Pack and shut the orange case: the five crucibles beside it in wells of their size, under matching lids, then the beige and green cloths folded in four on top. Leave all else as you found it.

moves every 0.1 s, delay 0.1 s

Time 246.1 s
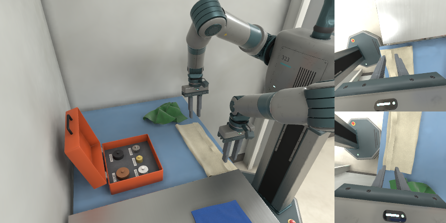C535 R535672482506598483405500469032e531540441 L563672407500600500405500469032e582559338

Re501494503
hold
hold
hold
R502503500 L501503501
R503507499 L502508502
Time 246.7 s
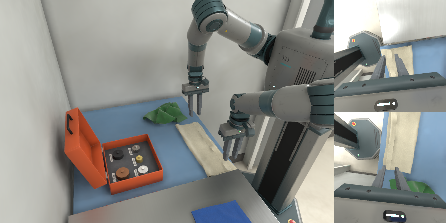C535 R535670482506598484405500469032e532537442 L563670406500600500405500469032e582557338

R504513498501500500500 L502514503
R504516497501500499500 L502517503
R504519497 L502520503
R505519498501499499500 L502521503
R505519498502499499500 L502521504
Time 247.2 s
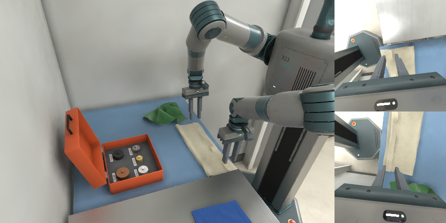C535 R536676481507599484405502469032e531542440 L564676407501600500405501469032e581561339

R505518498 L502520504
R504516498501500499500 L501516503e495514504
R503513499e499518492 L501513502e496509503
R502510500 L501510501
R502508501 L501508501
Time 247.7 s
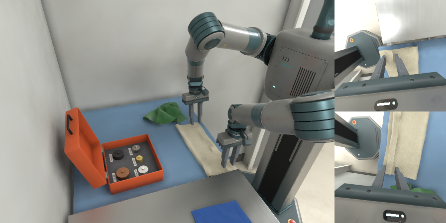C535 R537682481508599486405503468032e530550437 L564683408501600500405500469032e578567341

R501507500 L501507501
R502506500 L502506501
R502504501 L503504501
R503502501 L504502501
R504500501 L504500501
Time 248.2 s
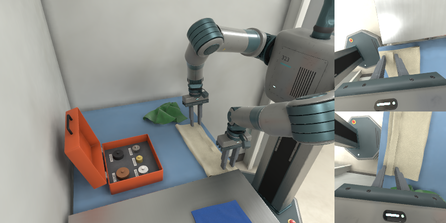C535 R537685481508599486405503468032e530554435 L564686409501600500405500469032e578569341

R505500501 L504500501
R505499501500500499500 L504499501
R504498502 L504498501
R503497502501500499500 L504497501
R503496501501500499500 L503496501
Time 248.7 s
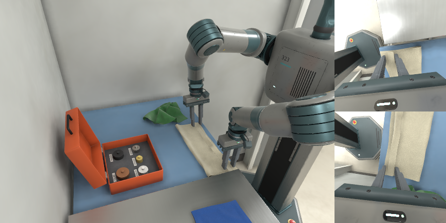C535 R539685481509599486405504468032e529555435 L565686409500600500405500469032e578570341

R503495501 L503495501
R503494501500499499500 L503495501
R503494501500499498500 L503494501
R504494502 L504494502
R504495501501500498500
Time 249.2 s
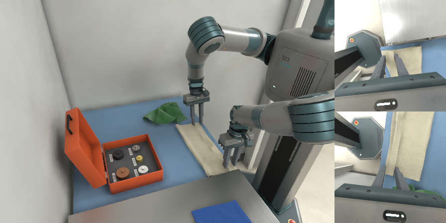C535 R539683481511599487406506468032e530553435 L566684409500600500405500469032e578569341

R504495501 L503495501
hold
hold
hold
hold
R502499501500500499500 L502499501
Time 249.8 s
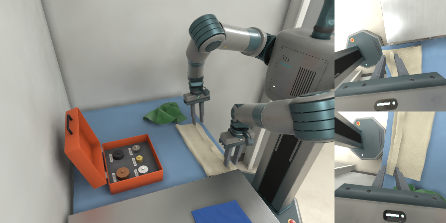C535 R540682481512598488406508468032e531551435 L567683409500600500405500469032e578568341

R503498501 L504498501
R504497502501499498500 L505497502
R505496502501499497500 L506497502
R507496503502499496500 L507497503
R508497503502499495500 L509498503
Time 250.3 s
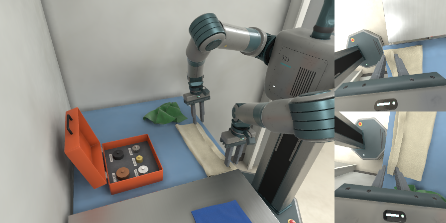C535 R541681482515598488406510467032e531551435 L568682410500600500405500469032e578567341

R509498503502499494500 L510499503
R509499503502499494500 L510499503
R509500504502499494500 L510500503
R509500504502499495500 L510501503
R509501504502499495500 L510502504
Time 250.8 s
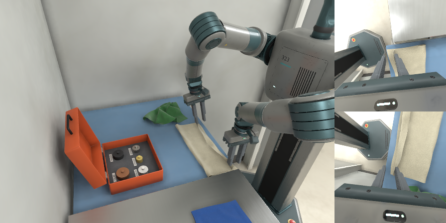C535 R544681483522597491408518466032e531550436 L571682411500600500405500469032e578568341

R510502503502499495500 L510503504e498503502
R510502503502499494500 L510503504e498503502
R509503503502499494500 L509504503e498505503
R507502503 L508503503e499504500
R506502502501500496500 L507503502e499504501
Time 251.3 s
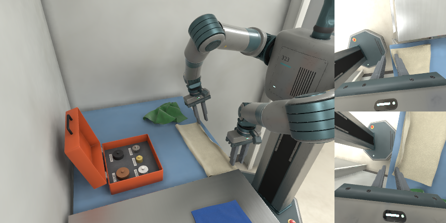C535 R547682484529595494410526466032e531551436 L574684412500600500405500469032e577569342

R505501502 L506501502
hold
hold
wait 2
R500496500 L500496500
R499491500 L500491500
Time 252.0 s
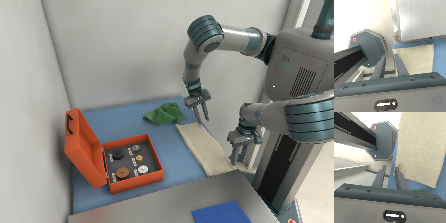C535 R548683484532595495410528466032e530552436 L576684412500600500405500469032e577570342

R497483500 L498483501
R495475501 L497476502500501500500
R489468501500501502500 L495474503500504500500
R482464502501502503500 L492474505500507500500
R471461503502505506500 L489480508500512500500e499479509
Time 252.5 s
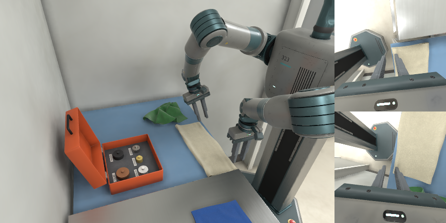C535 R547676485532595494410528466032e532546436 L575678413500600500405500470032e578565342

R462459503503508509500 L485484511500517500500
R454457504504511512500 L483489513500520500500
R450456505504512513500 L482490514500522500500
R447455505504512514500 L482492514500523501500
R446455505504512514505e523472500 L483492513500523501500
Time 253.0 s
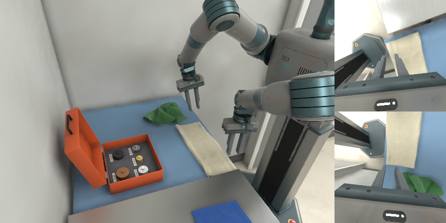C535 R532661486520598496405518477032e541533435 L569672417501600500400501490032e576558347

R446455504504513513500e520466510 L482493513500523501500
R446456502504513512507e517461519 L482492513500523500500
R448458498503512509500e513466520 L482492514500523500500
R452462494502511507504e510473517 L482492514500523500500
R461469493501509504500e506485510 L482493514500523500500
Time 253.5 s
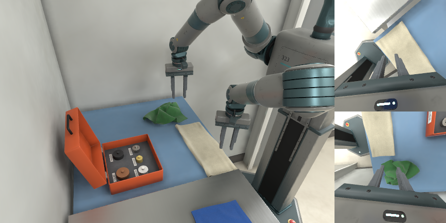C535 R511644487503600499400503494044e549519439 L562670422500600500402500521032e574556352

R471477493501507502500e502494504 L482493513500523500503
R483486495 L483494513500523500500
L484496513500523500500
L485499513500523501500
L487502513500523501505
